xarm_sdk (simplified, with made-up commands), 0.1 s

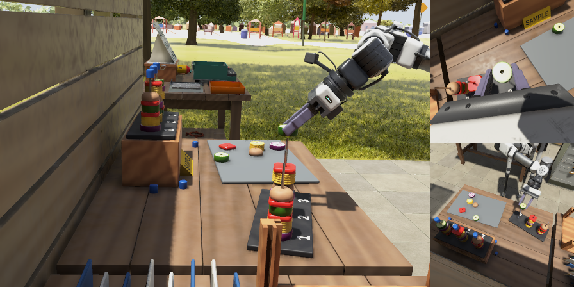R 862 -76 184, 60 -36 -71, -51 -86 1, 40. Base. Camera 1359 780 403, -34 -90 -26, -94 34 3
arm.set_servo_cartesian([861.5, -75.9, 184.2, 179.6, -44.8, -30.4])
arm.set_gripper_position(311)
base.move(0.0, 0.0, 0.0)

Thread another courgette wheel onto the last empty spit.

arm.set_servo_cartesian([860.0, -76.3, 177.5, 179.6, -44.8, -30.4])
arm.set_gripper_position(283)
base.move(-0.1, 0.1, 0.0)
